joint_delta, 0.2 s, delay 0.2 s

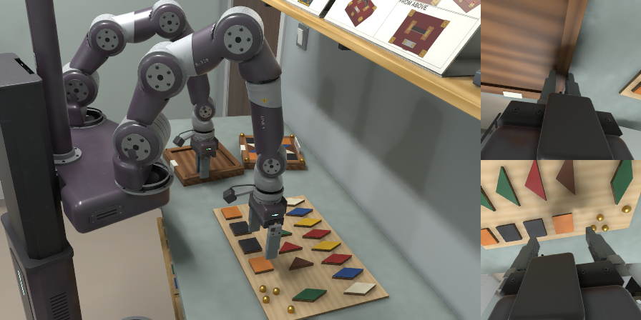R joints 41 19 29 121 0 11 -24, 272 -373 86, 0 0 -100, -30 -95 0, 94. L joints -26 34 28 104 0 14 15, 374 39 38, 0 0 -100, -19 -98 0, 22. Torso joints 775. Base. Camera -314 -972 756, 56 67 -48, 79 -61 6

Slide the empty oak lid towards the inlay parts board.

R502500500500502499496500 L419504497491499507581478 B500500500
